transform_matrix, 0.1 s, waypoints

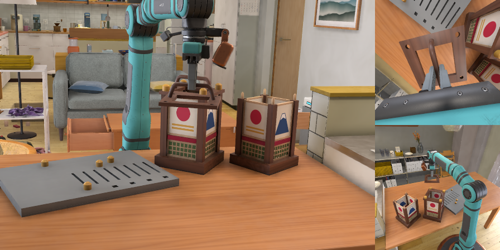R 689 -76 317, 0 0 -100, -82 57 0, 11. Camera 1846 -696 519, -86 45 -24, 46 89 3
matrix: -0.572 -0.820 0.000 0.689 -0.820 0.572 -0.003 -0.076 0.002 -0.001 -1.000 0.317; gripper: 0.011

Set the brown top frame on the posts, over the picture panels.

matrix: -0.712 -0.702 -0.002 0.688 -0.702 0.712 -0.003 0.035 0.003 -0.001 -1.000 0.353; gripper: 0.000
